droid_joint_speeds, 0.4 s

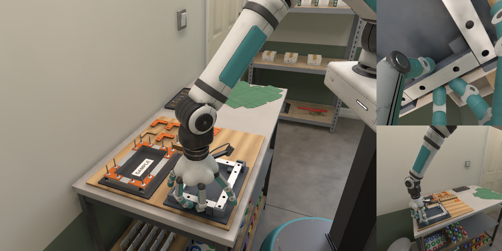R joints -26 51 90 -2 39 -41, 584 253 38, 0 -3 -100, 36 93 -3, 26, tips 0 -22 147, 89 -29 145, 12 17 146, -11 16 146, -89 -29 145. Torso joints 775. Base. Camera 575 779 560, 4 -87 -50, -100 -3 -3

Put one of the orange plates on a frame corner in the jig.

[0.05, -0.24, 0.06, 0.01, 0.19, 0.23, 0.82, 0.000, 0.003, 0.000, 0.044, -0.014, -0.027, 0.000, 0.000, 0.000, 0.000, 0.000, 0.000, -0.045, -0.014, -0.026, 0.000, 0.000, 0.000, 0.000]
